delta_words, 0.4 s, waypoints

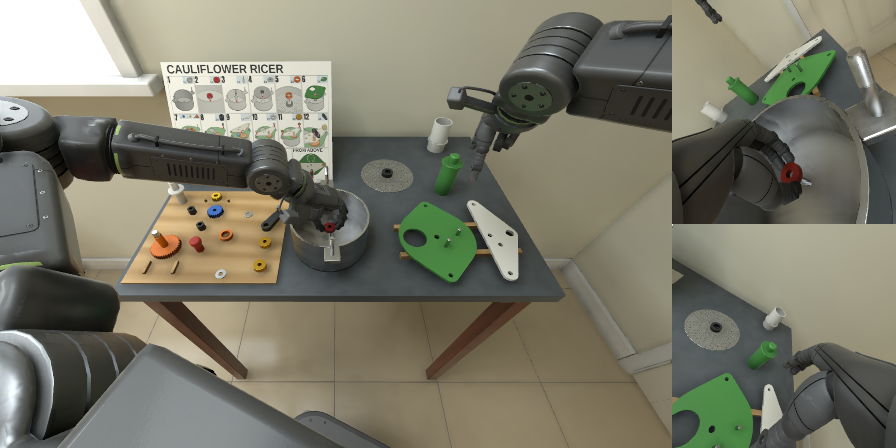R 242 278 391, 0 100 0, 40 0 92, 81, tips 13 -11 103, 20 89 104, 5 90 105, -9 34 56, -18 32 50. L -15 444 384, 1 100 1, -92 1 -38, 20, tips 12 -24 104, 20 -56 105, 6 -57 105, -9 -36 47, -18 -35 43. Base. Head 23 49. Camera 501, 0 75 66, 100 0 0

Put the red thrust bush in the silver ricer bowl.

R right 0 tipaway 0t500500500i500500500m500500500r500500500l500500500 L right 1 down 16 away 1 tipaway 1 tipright 2 close 15t501490497i498505498m499506498r500500500l500500500
